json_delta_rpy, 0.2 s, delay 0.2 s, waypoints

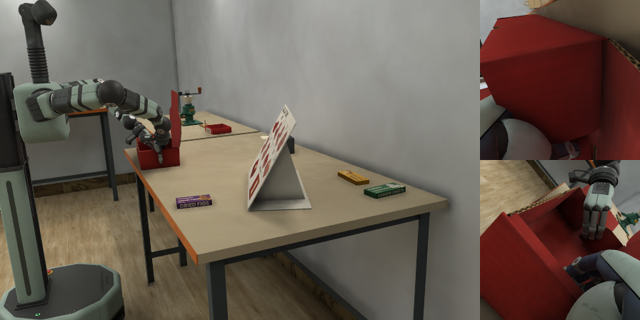R 483 -101 34, -1 11 -99, 3 99 11, 49, tips 13 9 104, 18 69 105, 3 71 105, -10 68 102. L 506 119 31, 72 -9 -69, 6 100 -6, 0, tips 13 -34 104, 18 -44 106, 4 -44 104, -10 -44 102. Base. Camera 279 -1932 470, 29 93 -25, 95 -31 -5

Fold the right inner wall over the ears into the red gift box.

{"right": {"position": {"x": 0.7, "y": -4.4, "z": -6.0}, "rotation": {"roll": -5.7, "pitch": 0.0, "yaw": 0.0}, "grip": 0.30, "thumb": {"thumb_x": -0.1, "thumb_y": 16.8, "thumb_z": -1.9}, "index": {"index_x": -0.1, "index_y": -11.0, "index_z": -1.2}, "middle": {"middle_x": 0.0, "middle_y": -7.9, "middle_z": -1.2}, "ring": {"ring_x": 0.0, "ring_y": -2.9, "ring_z": 0.0}}, "left": {"position": {"x": -1.0, "y": 2.0, "z": -10.2}, "rotation": {"roll": 0.0, "pitch": -0.8, "yaw": -0.3}, "thumb": {"thumb_x": 3.1, "thumb_y": -24.9, "thumb_z": -12.0}, "index": {"index_x": -1.9, "index_y": 16.1, "index_z": -7.8}, "middle": {"middle_x": -0.4, "middle_y": 4.7, "middle_z": -2.4}, "ring": {"ring_x": -0.4, "ring_y": 1.9, "ring_z": -0.8}}, "base": {"forward": -0.1, "left": 0.2, "turn_left": 0.0}}
